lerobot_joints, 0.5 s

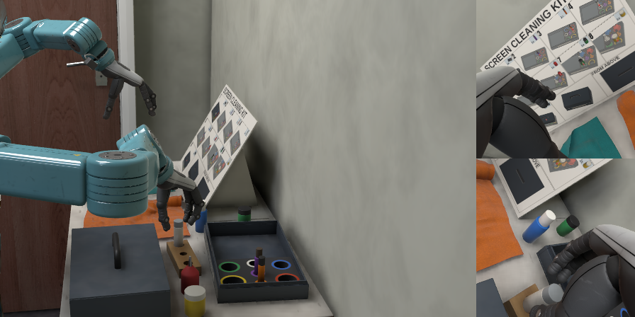R joints 107 49 -99 123 55 -64 64, 518 -143 76, 0 0 -100, 94 33 0, 42, tips 15 18 124, 21 75 125, 4 75 125. L joints 131 54 -95 123 79 -83 71, 504 200 231, 0 0 -100, -100 0 0, 96, tips 15 12 123, 21 -106 124, 4 -106 125. Torso joints 198. Base. Camera 113 -1360 665, 39 86 -33, 92 -40 3
{"right_j1.pos": 106.7, "right_j2.pos": 49.3, "right_j3.pos": -98.9, "right_j4.pos": 123.4, "right_j5.pos": 55.2, "right_j6.pos": -63.9, "right_j7.pos": 64.4, "right_grip.pos": 43, "right_thumb_x.pos": 15.2, "right_thumb_y.pos": 18.4, "right_thumb_z.pos": 124.4, "right_index_x.pos": 20.9, "right_index_y.pos": 74.9, "right_index_z.pos": 125.3, "right_middle_x.pos": 4.1, "right_middle_y.pos": 75.2, "right_middle_z.pos": 124.9, "left_j1.pos": 131.0, "left_j2.pos": 53.5, "left_j3.pos": -94.7, "left_j4.pos": 123.3, "left_j5.pos": 78.7, "left_j6.pos": -82.9, "left_j7.pos": 70.7, "left_grip.pos": 100, "left_thumb_x.pos": 15.2, "left_thumb_y.pos": 12.0, "left_thumb_z.pos": 123.1, "left_index_x.pos": 21.2, "left_index_y.pos": -105.7, "left_index_z.pos": 124.2, "left_middle_x.pos": 4.1, "left_middle_y.pos": -106.2, "left_middle_z.pos": 125.3, "t1.pos": 198.0, "forward.pos": 0.0, "left.pos": 0.0, "turn_left.pos": 0.0}

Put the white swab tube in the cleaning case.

{"right_j1.pos": 106.6, "right_j2.pos": 50.3, "right_j3.pos": -98.9, "right_j4.pos": 123.7, "right_j5.pos": 55.3, "right_j6.pos": -63.6, "right_j7.pos": 63.7, "right_grip.pos": 18, "right_thumb_x.pos": 15.4, "right_thumb_y.pos": 30.8, "right_thumb_z.pos": 124.5, "right_index_x.pos": 20.9, "right_index_y.pos": 62.2, "right_index_z.pos": 125.4, "right_middle_x.pos": 4.1, "right_middle_y.pos": 63.2, "right_middle_z.pos": 125.0, "left_j1.pos": 131.0, "left_j2.pos": 53.5, "left_j3.pos": -94.7, "left_j4.pos": 123.3, "left_j5.pos": 78.7, "left_j6.pos": -82.9, "left_j7.pos": 70.7, "left_grip.pos": 100, "left_thumb_x.pos": 15.2, "left_thumb_y.pos": 12.0, "left_thumb_z.pos": 123.1, "left_index_x.pos": 21.2, "left_index_y.pos": -105.7, "left_index_z.pos": 124.2, "left_middle_x.pos": 4.1, "left_middle_y.pos": -106.2, "left_middle_z.pos": 125.3, "t1.pos": 198.0, "forward.pos": 0.0, "left.pos": 0.0, "turn_left.pos": 0.0}
